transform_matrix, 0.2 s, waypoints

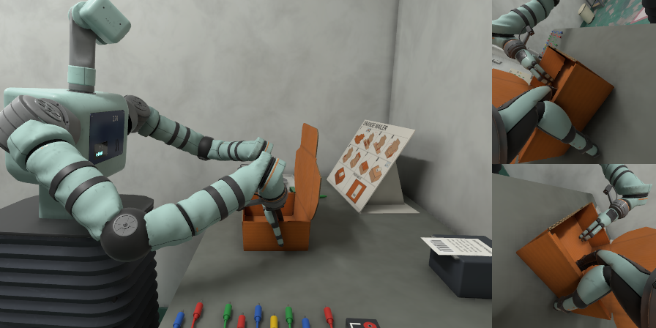R 563 -94 33, 26 -4 -96, 0 100 -4, 62, tips 13 5 105, 17 77 106, 3 81 106. L 534 115 14, 21 3 -98, -6 100 2, 79, tips 12 6 104, 17 -87 105, 3 -84 105. Base. Camera 540 -848 368, -8 98 -20, 100 8 0
right matrix: -0.965 0.001 0.261 0.563 -0.010 0.999 -0.039 -0.094 -0.261 -0.040 -0.965 0.033; gripper: 0.062; thumb: 0.013 0.005 0.105; index: 0.017 0.077 0.106; middle: 0.003 0.081 0.106
left matrix: -0.976 -0.062 0.210 0.534 -0.057 0.998 0.030 0.115 -0.211 0.017 -0.977 0.014; gripper: 0.079; thumb: 0.012 0.006 0.104; index: 0.017 -0.087 0.105; middle: 0.003 -0.084 0.105
base: 0.000 0.000 0.000

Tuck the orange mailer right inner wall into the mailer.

right matrix: -0.965 -0.008 0.261 0.563 -0.036 0.994 -0.102 -0.096 -0.258 -0.108 -0.960 0.025; gripper: 0.058; thumb: 0.013 0.007 0.105; index: 0.018 0.074 0.106; middle: 0.003 0.079 0.106
left matrix: -0.977 -0.063 0.206 0.535 -0.051 0.997 0.061 0.117 -0.209 0.049 -0.977 0.006; gripper: 0.064; thumb: 0.012 0.007 0.104; index: 0.019 -0.076 0.107; middle: 0.003 -0.085 0.105
